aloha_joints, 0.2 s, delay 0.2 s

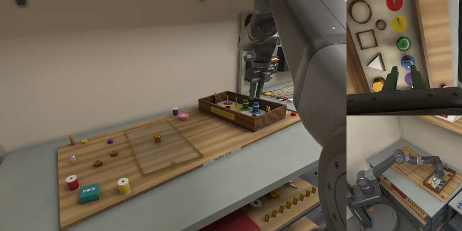R joints 8 70 32 5 70 -34, 803 -155 102, 13 6 -99, 42 -91 0, 27. Torso joints 522. Base. Camera -32 171 381, 93 4 -38, 1 -100 -9
[0.142, 1.222, 0.565, 0.081, 1.229, -0.593, 0.24, 0.522, 0.000, 0.000, 0.000]

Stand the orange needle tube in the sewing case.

[0.031, 1.113, 0.758, 0.086, 1.120, -0.491, 0.34, 0.522, 0.000, 0.000, 0.000]
